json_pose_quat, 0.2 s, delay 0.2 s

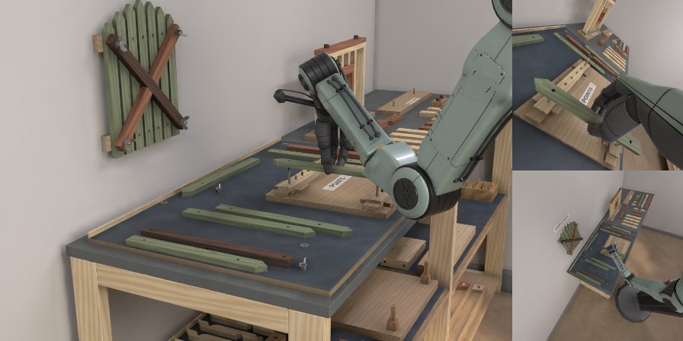R 312 -532 109, 0 0 -100, -50 -87 0, 24, tips 20 34 149, 30 76 150, 8 77 149, -14 52 68. Base. Camera 519 1037 580, -2 -96 -29, -100 3 -2
{"arm": {"position": [0.312, -0.532, 0.109], "rotation": [0.000, 0.966, -0.257, -0.001], "gripper": 0.024, "thumb": [0.020, 0.034, 0.149], "index": [0.030, 0.076, 0.150], "middle": [0.008, 0.077, 0.149], "ring": [-0.014, 0.052, 0.068]}, "base": [0.000, 0.000, 0.000]}

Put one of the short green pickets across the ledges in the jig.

{"arm": {"position": [0.313, -0.532, 0.102], "gripper": 0.009, "thumb": [0.022, 0.054, 0.143], "index": [0.030, 0.067, 0.147], "middle": [0.008, 0.068, 0.146], "ring": [-0.013, 0.052, 0.068]}}
